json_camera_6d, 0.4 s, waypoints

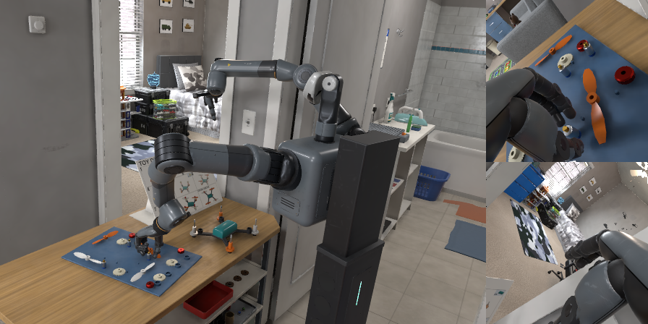R -139 -228 1746, 3 73 69, -26 -66 71, 96, tips 17 -13 122, 29 106 123, 6 107 125, -18 107 121. L -334 324 1429, -11 94 32, 89 23 -40, 26, tips 17 -26 124, 25 -68 124, 6 -68 124, -13 -40 67. Base. Camera 828, 8 -94 -32
{"right": {"position": [-0.139, -0.228, 1.746], "rotation": [-0.964, 0.205, -0.169, -0.263, -0.655, 0.708], "gripper": 0.096, "thumb": [0.017, -0.013, 0.122], "index": [0.029, 0.106, 0.123], "middle": [0.006, 0.107, 0.125], "ring": [-0.018, 0.107, 0.121]}, "left": {"position": [-0.334, 0.324, 1.429], "rotation": [0.447, -0.242, 0.861, 0.888, 0.234, -0.395], "gripper": 0.026, "thumb": [0.017, -0.026, 0.124], "index": [0.025, -0.068, 0.124], "middle": [0.006, -0.068, 0.124], "ring": [-0.013, -0.040, 0.067]}, "base": [0.000, 0.000, 0.000]}

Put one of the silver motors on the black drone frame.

{"right": {"position": [-0.139, -0.228, 1.746], "rotation": [-0.964, 0.204, -0.169, -0.263, -0.655, 0.708], "gripper": 0.096, "thumb": [0.017, -0.013, 0.122], "index": [0.029, 0.106, 0.124], "middle": [0.006, 0.107, 0.125], "ring": [-0.018, 0.107, 0.121]}, "left": {"position": [-0.334, 0.324, 1.429], "rotation": [0.447, -0.241, 0.861, 0.888, 0.235, -0.395], "gripper": 0.016, "thumb": [0.017, -0.032, 0.124], "index": [0.025, -0.064, 0.124], "middle": [0.006, -0.064, 0.124], "ring": [-0.013, -0.041, 0.067]}, "base": [0.000, 0.000, 0.000]}
